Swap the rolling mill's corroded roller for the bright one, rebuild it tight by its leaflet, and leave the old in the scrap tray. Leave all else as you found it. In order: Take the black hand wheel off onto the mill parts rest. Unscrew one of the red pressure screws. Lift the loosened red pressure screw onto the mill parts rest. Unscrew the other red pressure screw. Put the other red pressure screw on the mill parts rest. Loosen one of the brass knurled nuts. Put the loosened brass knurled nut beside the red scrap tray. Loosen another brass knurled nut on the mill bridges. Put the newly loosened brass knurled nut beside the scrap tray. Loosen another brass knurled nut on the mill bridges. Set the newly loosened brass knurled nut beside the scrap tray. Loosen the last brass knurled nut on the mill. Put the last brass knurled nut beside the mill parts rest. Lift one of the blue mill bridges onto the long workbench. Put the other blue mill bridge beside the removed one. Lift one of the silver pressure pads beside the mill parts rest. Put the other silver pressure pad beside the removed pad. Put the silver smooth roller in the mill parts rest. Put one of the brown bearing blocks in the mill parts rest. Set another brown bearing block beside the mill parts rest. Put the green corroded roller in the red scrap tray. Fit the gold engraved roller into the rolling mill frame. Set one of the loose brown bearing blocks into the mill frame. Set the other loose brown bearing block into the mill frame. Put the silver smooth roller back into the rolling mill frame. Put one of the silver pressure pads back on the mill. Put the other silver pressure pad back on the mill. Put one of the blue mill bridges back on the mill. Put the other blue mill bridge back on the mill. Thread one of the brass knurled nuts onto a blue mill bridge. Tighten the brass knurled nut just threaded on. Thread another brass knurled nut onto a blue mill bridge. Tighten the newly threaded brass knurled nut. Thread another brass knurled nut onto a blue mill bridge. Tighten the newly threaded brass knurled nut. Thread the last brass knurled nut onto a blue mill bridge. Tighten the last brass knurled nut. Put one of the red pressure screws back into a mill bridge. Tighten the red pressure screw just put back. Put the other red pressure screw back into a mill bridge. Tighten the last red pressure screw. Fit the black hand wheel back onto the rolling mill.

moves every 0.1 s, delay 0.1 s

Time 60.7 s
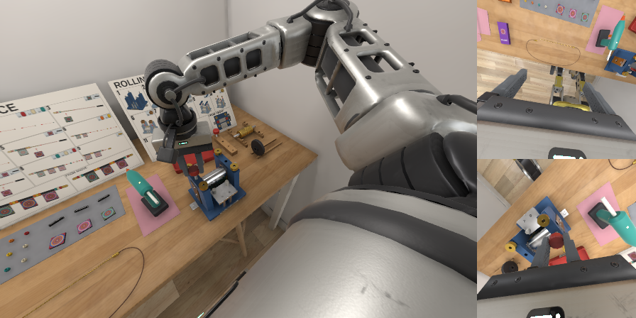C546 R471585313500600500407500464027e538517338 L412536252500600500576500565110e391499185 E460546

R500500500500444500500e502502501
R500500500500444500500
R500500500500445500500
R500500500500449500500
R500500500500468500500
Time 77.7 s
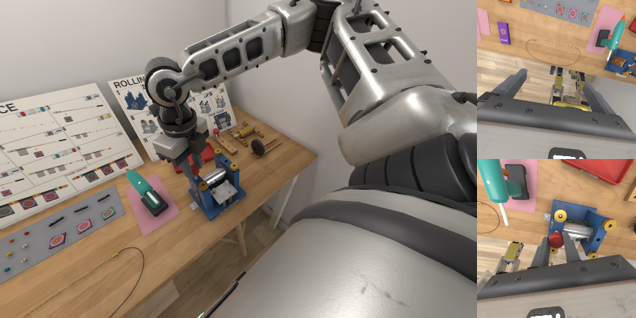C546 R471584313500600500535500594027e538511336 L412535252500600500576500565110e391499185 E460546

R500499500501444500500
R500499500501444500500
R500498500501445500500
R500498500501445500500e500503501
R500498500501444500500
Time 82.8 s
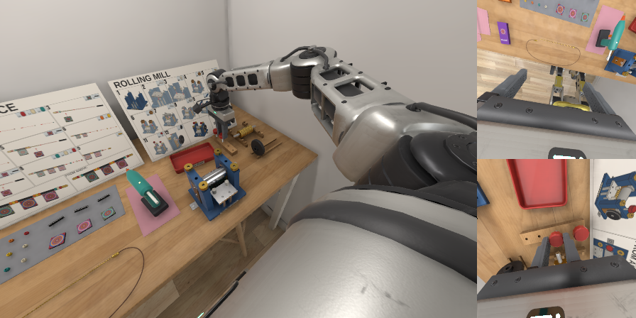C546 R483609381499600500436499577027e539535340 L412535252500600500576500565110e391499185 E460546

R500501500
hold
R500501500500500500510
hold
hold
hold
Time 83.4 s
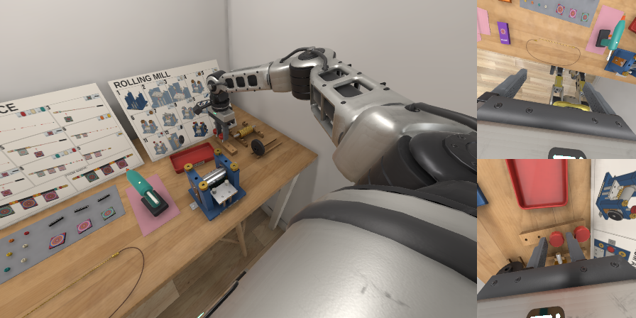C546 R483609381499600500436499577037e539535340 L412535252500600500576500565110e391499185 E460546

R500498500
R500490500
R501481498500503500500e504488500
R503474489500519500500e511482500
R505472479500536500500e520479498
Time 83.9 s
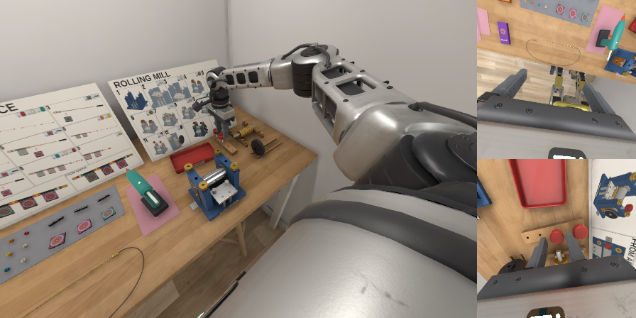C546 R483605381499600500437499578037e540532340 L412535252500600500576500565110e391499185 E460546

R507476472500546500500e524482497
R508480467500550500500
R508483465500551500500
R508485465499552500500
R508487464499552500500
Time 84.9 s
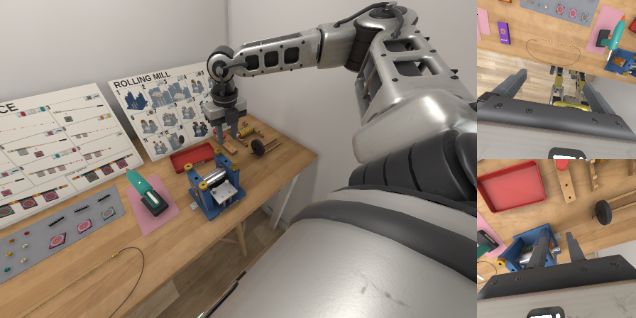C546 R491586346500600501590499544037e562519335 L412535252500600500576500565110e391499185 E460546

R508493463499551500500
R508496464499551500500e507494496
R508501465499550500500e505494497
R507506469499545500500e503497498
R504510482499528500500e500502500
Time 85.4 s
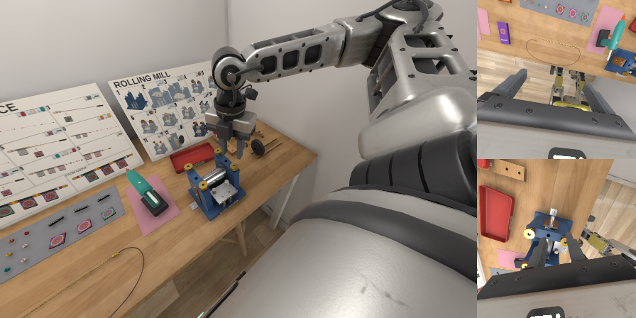C546 R496584326500600500588500453037e567517333 L412536252500600500576500565110e391499185 E460546

R501512494e500505502
R500514499500502500500e497503502
R500513500e498503502
R500508500
hold
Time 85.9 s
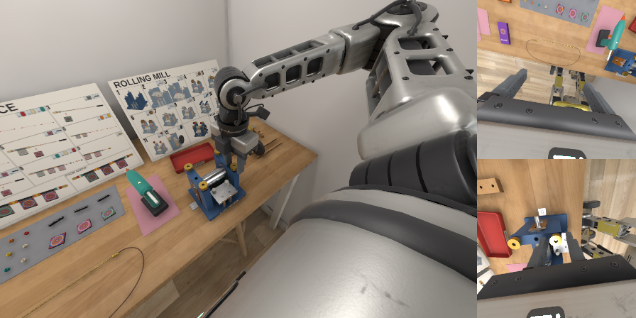C546 R497590321500600500574500432037e566519334 L412536252500600500576500565110e391499185 E460546

hold
hold
R500499501500477500464
R500500501500454500500
R500500500500445500500e501501500
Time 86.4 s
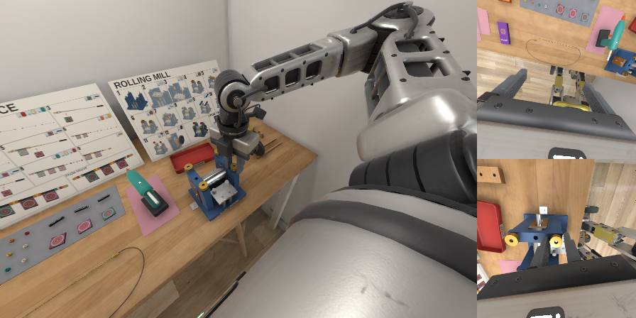C546 R497591321500600500587500451021e566519334 L412536252500600500576500565110e391499185 E460546

R500500500500444500500
R500500500500444500500
R500500500500445499500e498499500
R500500500500445499500
R500500500500445500500
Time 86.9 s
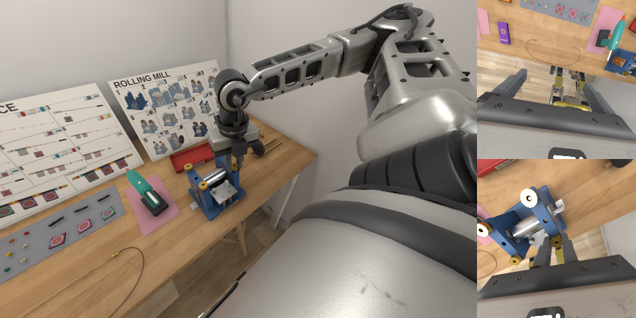C546 R497590321500600500581500559021e566520334 L412535252500600500576500565110e391499185 E460546

R500500500500445500500e500500500
R500500500500444500500
R500500500500444500500
R500500500500445500500
R500500500500445500500e500499500
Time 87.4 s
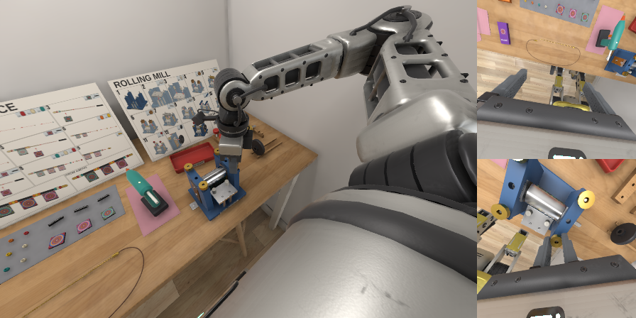C546 R497590321500600500500500600021e566520334 L412535252500600500576500565110e391499185 E460546

R500500500500445500500
R500500500500445500500
R500500500500445500500e500500500
R500500500500444500500
R500500500500444500500
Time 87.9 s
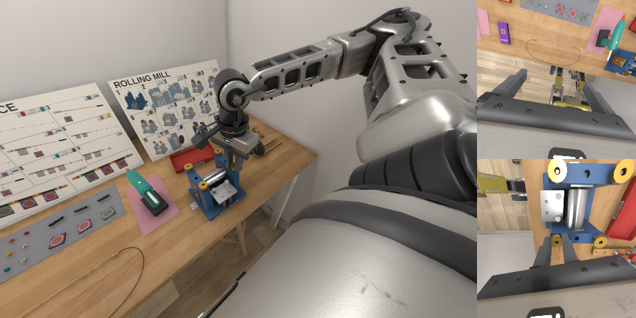C546 R497590321500600500414500551021e566521334 L412535252500600500576500565110e391499185 E460546

R500500500500445500500e500500500
R500500500500445500500
R500500500500444500500
R500500500500444500500
R500500500500445500500e500499500
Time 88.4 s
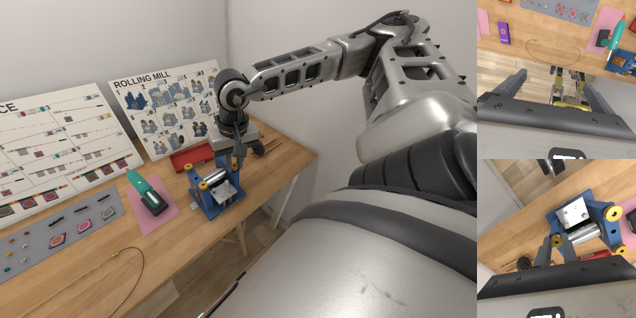C546 R497590321500600500413500451021e567522334 L412535252500600500576500565110e391499185 E460546

R500500500500445500500
R500500500500445500500
R500500500500449500500
R500500500500468500500e501500500
R500500500500488500500
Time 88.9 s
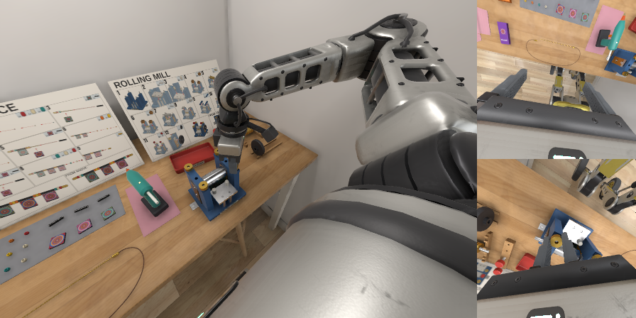C546 R497590321500600500491500400021e567523334 L412536252500600500576500565110e391499185 E460546

hold
hold
R500500500500523500515
R500500500500546500500e501499500
R500500500500555500500
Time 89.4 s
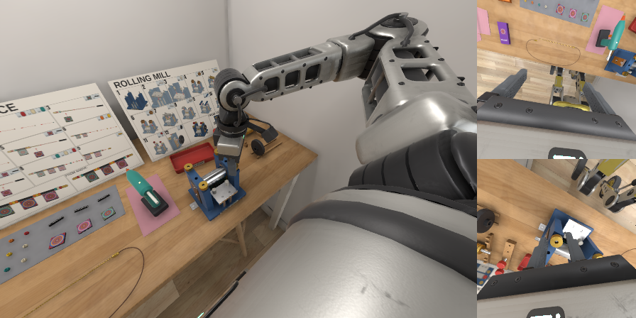C546 R497590321500600500473500404036e567523334 L412535252500600500576500565110e391499185 E460546

R500500500500556500500e501498500
R500501500500556500500
R500500500500555500500e500498500
R500500500500555500500
R500500500500556501500e501498499
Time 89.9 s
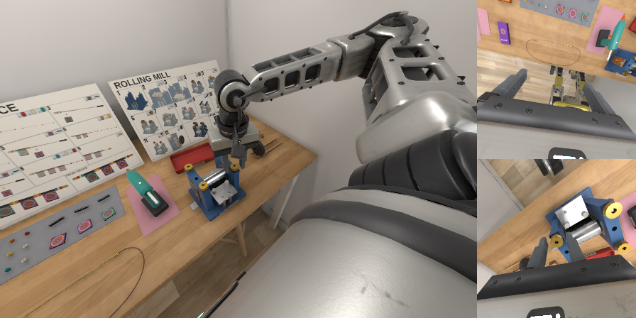C546 R497591321500600500401500485036e567522334 L412536252500600500576500565110e391499185 E460546

R500500500500556501500
R500499500500555500500
R500500500500555500500e500499500
R500500500500555500500
R500500500500555500500e500498500
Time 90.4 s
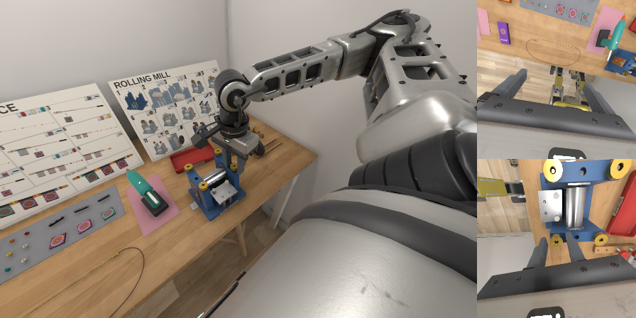C546 R497591321500600500430500571036e567521334 L412536252500600500576500565110e391499185 E460546

R500500500500556500500
R500500500500556500500e500498500
R500500500500555500500
R499500500500555501500e499497499
R499500500500556501500
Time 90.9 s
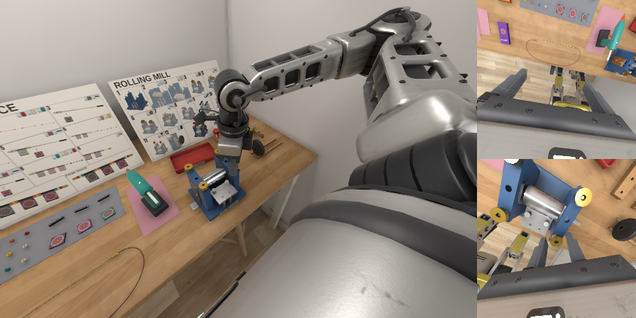C546 R497591321500600500526500597036e566521334 L412536252500600500576500565110e391499185 E460546

R500500500500556500500
R501500500500555500500
R500500500500555500500e499497500
R500500500500556500500
R500500500500556500500
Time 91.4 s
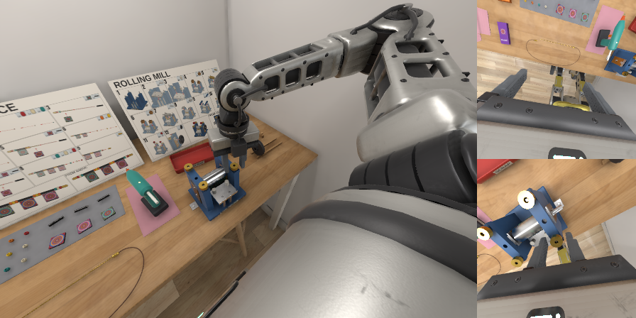C546 R497591321500600500597500526036e566520334 L412535252500600500576500565110e391499185 E460546

R500500500500555500500e500499500
R500500500500555500500
R500500500500552500500e498495499
R500500500499532500500
R500500500499511500500
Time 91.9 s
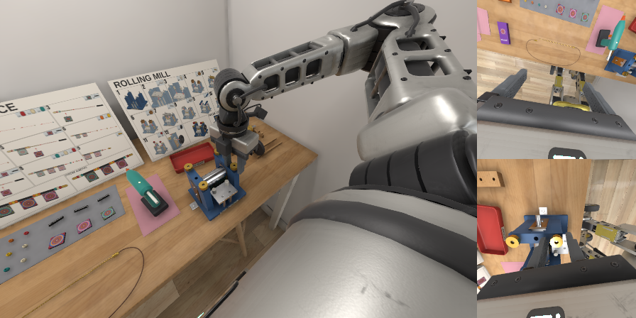C546 R497590321500600500575500434036e566518334 L412535252500600500576500565110e391499185 E460546

R500500500500502500500
hold
hold
R500500500500476500464
R500500500500453500500
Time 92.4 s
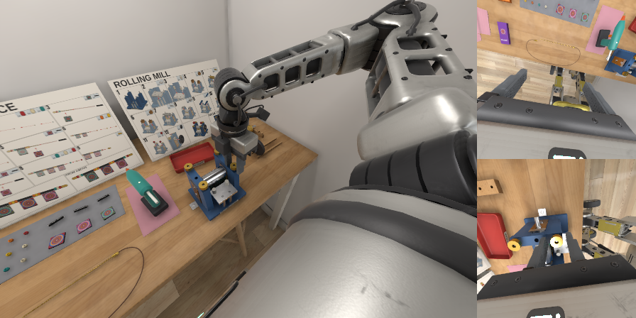C546 R497590321500600500575500434036e566518334 L412535252500600500576500565110e391499185 E460546

R500500500500445500500
R500500500500445500500e500500500
R500500500500445500500
R500500500500445500500
R500500500500444500500e500500500
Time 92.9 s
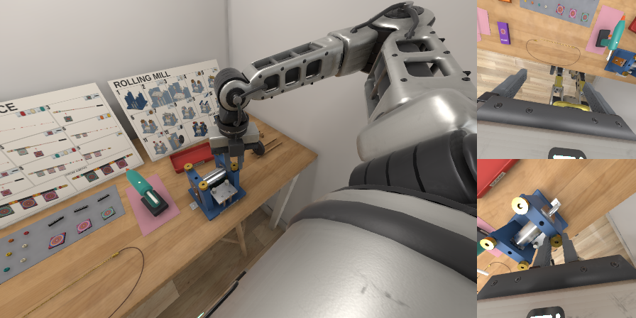C546 R497590321500600500595500530022e566519334 L412535252500600500576500565110e391499185 E460546

R500500500500444500500
R500500500500445500500
R500500500500445500500
R500500500500444500500e500499500
R500500500500444500500
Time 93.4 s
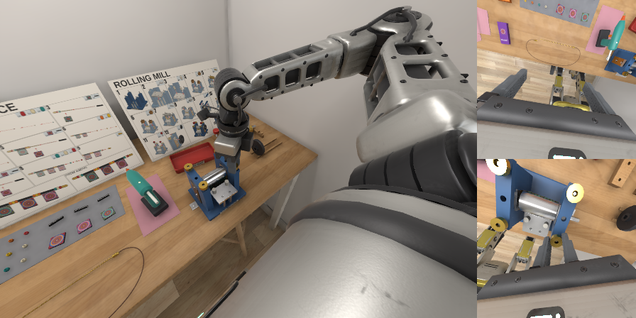C546 R497590321500600500522500598022e567521334 L412535252500600500576500565110e391499185 E460546

R500500500500445500500
R500500500500445500500
R500500500500444500500e500501500
R500500500500444500500
R500500500500445500500e500499500
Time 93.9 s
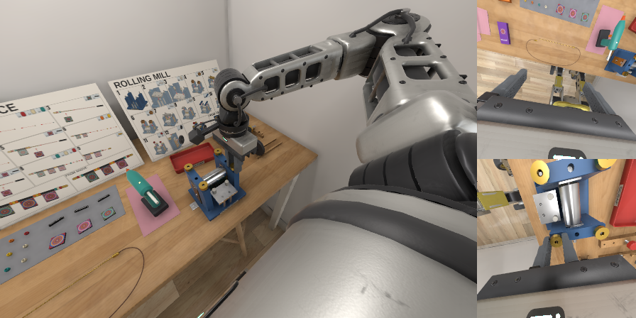C546 R497590321500600500426500568022e567521334 L412536252500600500576500565110e391499185 E460546

R500500500500445500500
R500500500500445500500
R500500500500445500500e500500500
R500500500500444500500
R500500500500444500500
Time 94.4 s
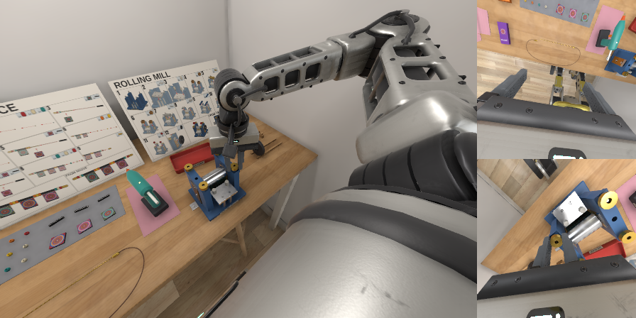C546 R497590321500600500404500471022e567522334 L412536252500600500576500565110e391499185 E460546

R500500500500445500500e501500500
R500500500500445500500
R500500500500444500500
R500500500500448500500e501500500
R500500500500468500500
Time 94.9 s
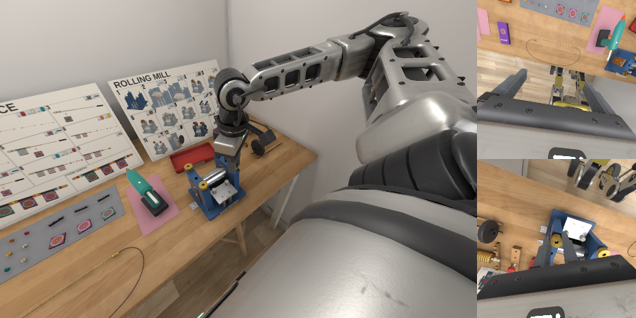C546 R497590321500600500485500401022e567522334 L412535252500600500576500565110e391499185 E460546

R500500500500488500500
hold
hold
R500500500500524500514
R500500500500547500500
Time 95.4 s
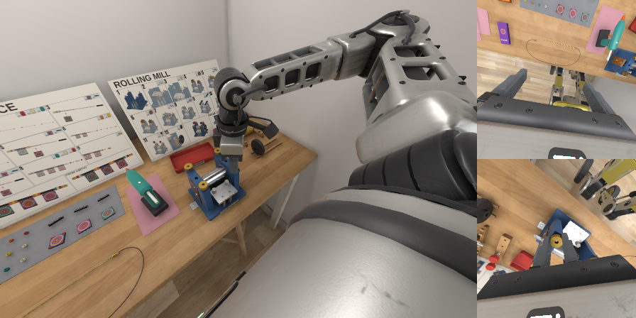C546 R497590321500600500482500402024e567522334 L412535252500600500576500565110e391499185 E460546

R500500500500555500500e500498500
R500500500500555500500
R500500500500555500500
R500500500500556500500e501499500
R500500500500556501500
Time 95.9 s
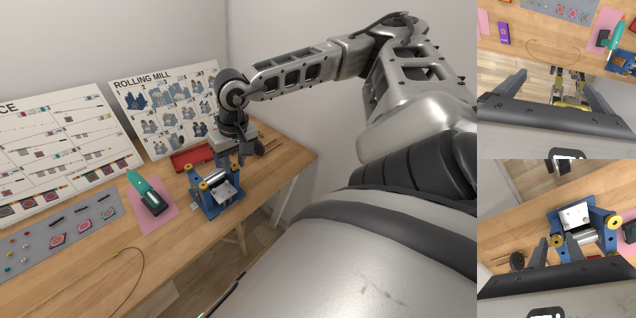C546 R497590321500600500406500466036e567522334 L412536252500600500576500565110e391499185 E460546

R500500500500555500500e499496499
R500500500500555500500
R500500500500556500500
R500500500500556500500
R500500500500555500500e500498500
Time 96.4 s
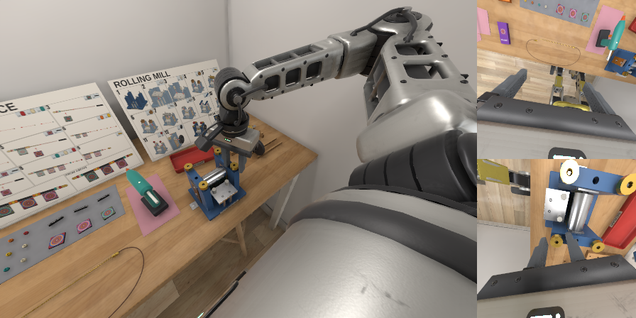C546 R497590321500600500417500556036e567521334 L412535252500600500576500565110e391499185 E460546

R500500500500555500500
R500500500500555500500
R500500500500556500500e500498500
R500500500500556500500
R500500500500555500500
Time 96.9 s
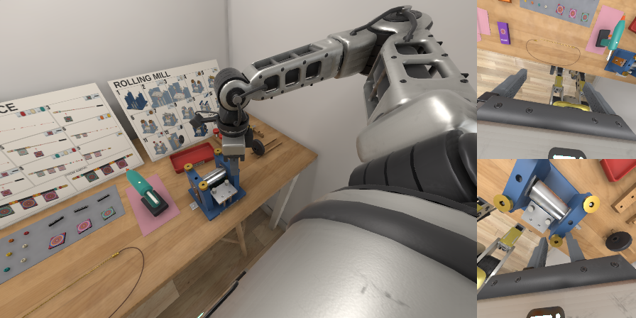C546 R497590321500600500507500600036e566521334 L412535252500600500576500565110e391499185 E460546

R500500500500555500500e501499500
R500500500501556500500
R500500500500556500500e499495499
R500500500500555500500
R500500500500555500500
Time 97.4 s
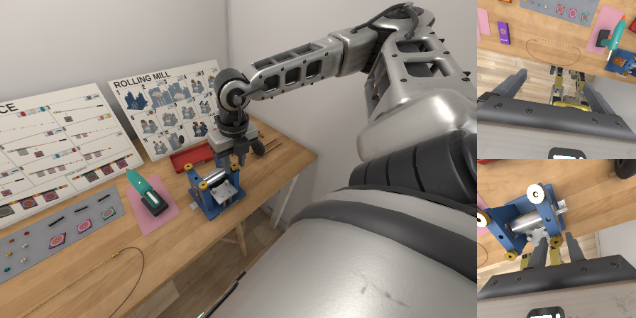C546 R497590322500600500590500544036e566519334 L412535252500600500576500565110e391499185 E460546

R500500499500555500500
R500500500500555500500e500498500
R500500500500556500500
R500500500500552500500
R500500500500532500500
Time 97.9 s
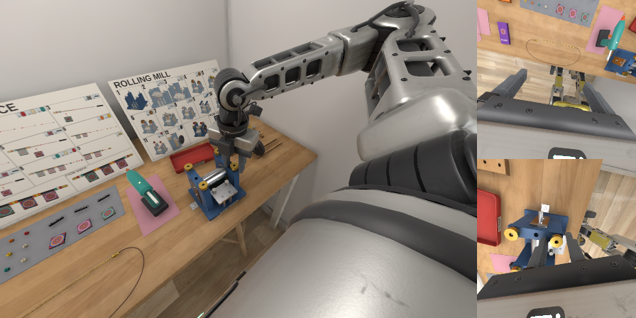C546 R497590321500600500584500446036e566519334 L412535252500600500576500565110e391499185 E460546

R500500500500511500500
R500500500500502500500
hold
hold
R500500500500476500464e501499500
R500500500500453500500
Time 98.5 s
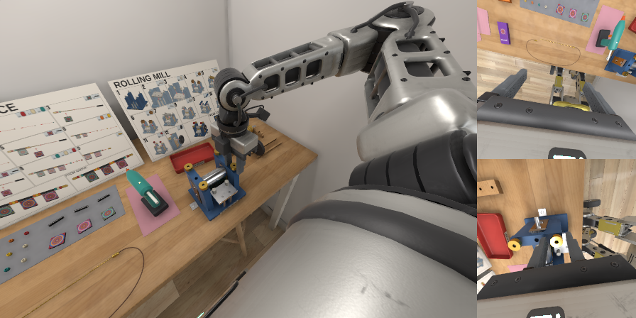C546 R497590321500600500572500431036e566519334 L412535252500600500576500565110e391499185 E460546

R500500500500445500500e501500500
R500500500500445500500
R500500500500445500500
R500500500500445500500e500500500
R500500500500444500500
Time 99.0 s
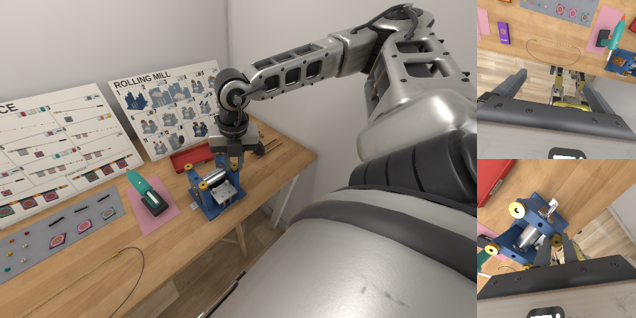C546 R497590321500600500598500520022e566520334 L412536252500600500576500565110e391499185 E460546

R500500500500444500500
R500500500500445500500e500501500
R500500500501445500500
R500500500501444500500
R500500500500444500500e500500500
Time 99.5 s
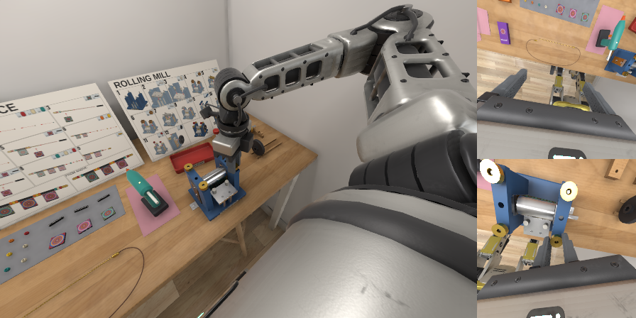C546 R497590321500600500533500595022e567520334 L412536252500600500576500565110e391499185 E460546

R500500500500444500500
R500500500500444500500
R500500500501445500500e500500500
R500500500501445500500
R500500500500444500500
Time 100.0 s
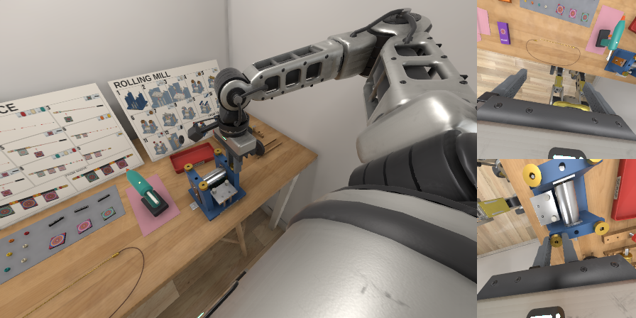C546 R497590321500600500434500575022e567521334 L412536252500600500576500565110e391499185 E460546

R500500500500444500500
R500500500500445500500e501500500
R500500500500445500500
R500500500500444500500
R500500500500444500500e500499500
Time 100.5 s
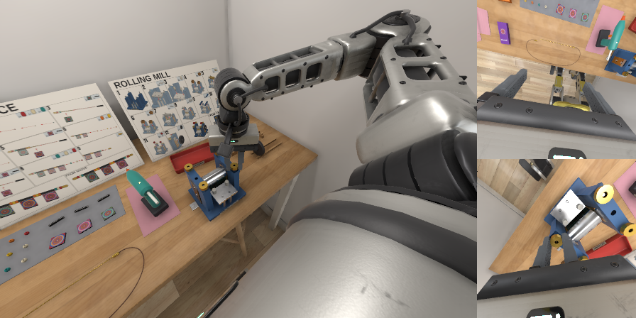C546 R497590321500600500402500481022e567522334 L412536252500600500576500565110e391499185 E460546

R500500500500445500500
R500500500500445500500
R500500500500444500500
R500500500501448500500e500499500
R500500500500468500500
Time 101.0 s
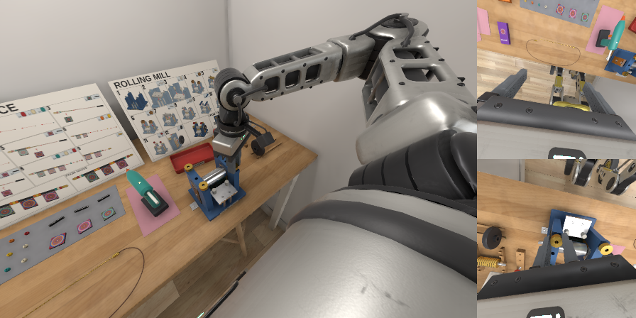C546 R497590321500600499467500406022e567523334 L412536252500600500576500565110e391499185 E460546

R500500500500488500500
hold
hold
R500500500500524500514
R500500500500547500500
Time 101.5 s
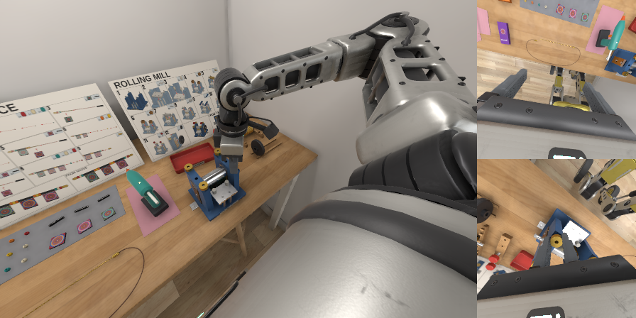C546 R497590321500600500496500400022e567522334 L412536252500600500576500565110e391499185 E460546

R500500500500555500500e500496499
R500500500500555500500
R500500500500555500500
R500500500500556500500
R500500500500556500500e499497500
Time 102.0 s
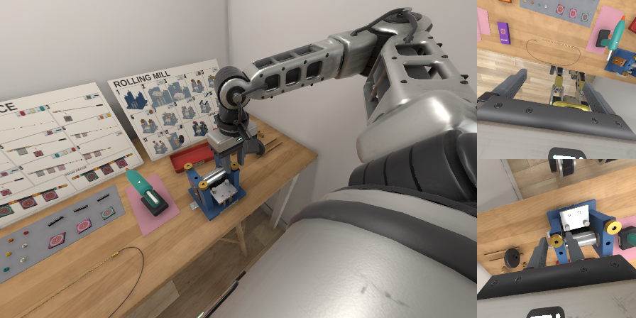C546 R497590321500600500415500447036e567521334 L412535252500600500576500565110e391499185 E460546

R500500500500555500500
R500500500500555500500
R500500500500556501500
R500500500500556501500e501498499
R500500500500555500500
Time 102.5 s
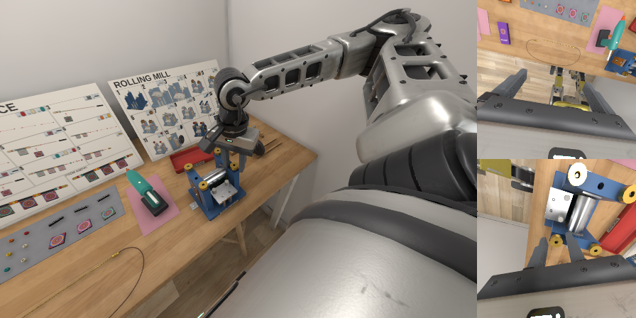C546 R497590321500600500412500547036e567521334 L412535252500600500576500565110e391499185 E460546

R500500500500555500500
R500500500500555500500e500498500
R500500500500556500500
R500500500500556500500
R500500500500555500500e500498500
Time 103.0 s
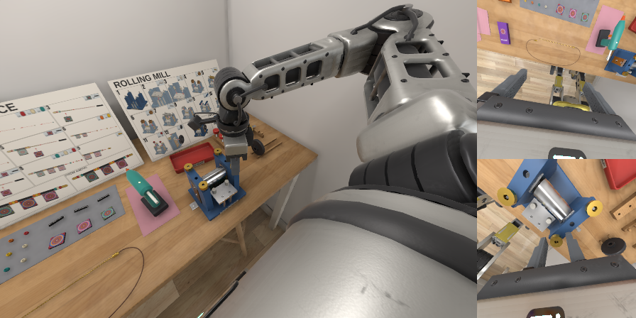C546 R497590321500600500506500600036e566520334 L412535252500600500576500565110e391499185 E460546

R500500500500555500500
R500500500500556500500
R500500500500556500500e501498500
R500500500500555501500
R500500500500555500500
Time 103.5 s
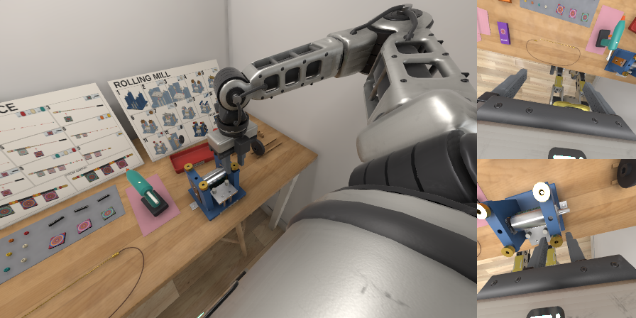C546 R497590321500600500584500554036e566520334 L412535252500600500576500565110e391499185 E460546

R500500500500555500500e500498500
R500500500500556500500
R500500500500556500500e499495499
R500500500500552500500
R500500500500532500500
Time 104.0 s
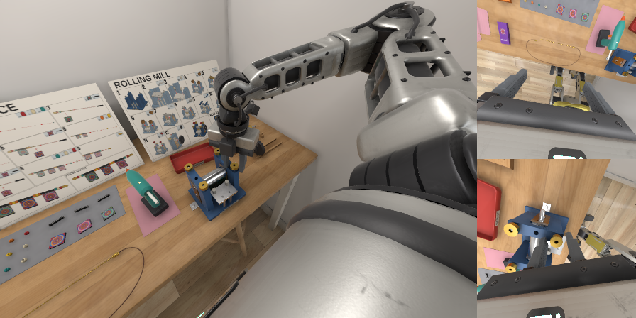C546 R497590321500600500589500454036e566519334 L412535252500600500576500565110e391499185 E460546

R500500500500511500500
R500500500
hold
R500500500500496500464
R500500500500477500500
